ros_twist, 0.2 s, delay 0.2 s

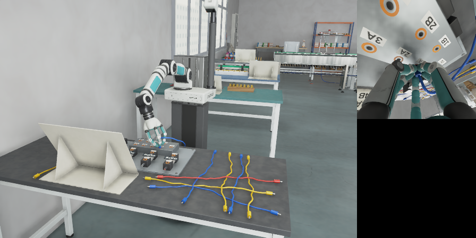R 794 181 888, 5 41 -91, 9 91 41, 18, tips 0 -12 144, 13 -3 146, 13 14 145, -13 14 146, -14 -4 146. Base. Camera 2167 920 1499, -87 -39 -29, -41 91 1

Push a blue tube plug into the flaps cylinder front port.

twist: {linear: {x: -0.002, y: -0.005, z: 0.047}, angular: {x: 0.00, y: 0.00, z: 0.00}}
gripper: {position: 0.049}
thumb: {thumb_x: 0.000, thumb_y: -0.023, thumb_z: 0.000}
index: {index_x: -0.005, index_y: 0.004, index_z: 0.002}
middle: {middle_x: 0.000, middle_y: 0.000, middle_z: 0.000}
ring: {ring_x: -0.002, ring_y: 0.009, ring_z: 0.000}
little: {little_x: -0.014, little_y: -0.001, little_z: 0.000}
cmd_vel: {linear: {x: 0.000, y: 0.000}, angular: {z: 0.00}}
